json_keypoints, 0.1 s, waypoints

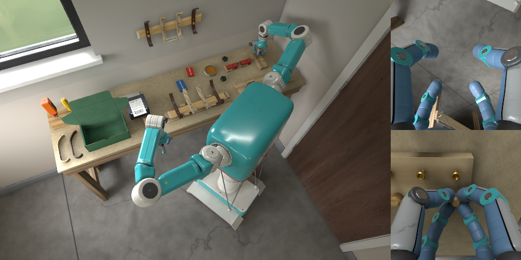R 319 -674 35, 0 0 -100, 30 -95 0, 9, tips 0 -11 122, 11 0 122, 0 11 122, -11 0 122. L 295 330 205, 0 0 -100, -42 -91 0, 56, tips 0 34 123, 35 0 123, 0 -35 123, -34 0 123. Base. Camera -170 663 1363, 29 -38 -88, -78 -62 1
{"right": {"points": [319.4, -674.5, 154.8, 314.9, -660.3, 34.9, 323.4, -687.8, 34.8], "thumb": [0.0, -11.3, 121.7], "index": [11.2, 0.0, 122.1], "middle": [0.0, 10.9, 122.0], "ring": [-11.0, 0.0, 121.7]}, "left": {"points": [295.6, 329.6, 325.2, 279.1, 295.4, 205.2, 311.1, 364.1, 205.2], "thumb": [0.0, 34.4, 123.0], "index": [34.5, 0.0, 122.7], "middle": [0.0, -34.8, 123.3], "ring": [-34.3, 0.0, 122.7]}, "base": [0.0, 0.0, 0.000]}

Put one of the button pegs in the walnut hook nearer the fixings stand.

{"right": {"points": [319.8, -673.9, 154.8, 316.4, -664.3, 34.8, 322.0, -683.5, 34.8], "thumb": [0.0, -0.5, 115.6], "index": [-6.5, 0.0, 111.6], "middle": [0.0, -6.8, 111.5], "ring": [6.9, 0.0, 111.3]}, "left": {"points": [295.6, 329.6, 325.1, 279.2, 295.5, 205.2, 311.2, 364.1, 205.1], "thumb": [0.0, 33.6, 122.5], "index": [35.2, 0.0, 122.4], "middle": [0.0, -34.7, 123.4], "ring": [-34.0, 0.0, 122.7]}, "base": [-0.6, 0.0, 0.000]}
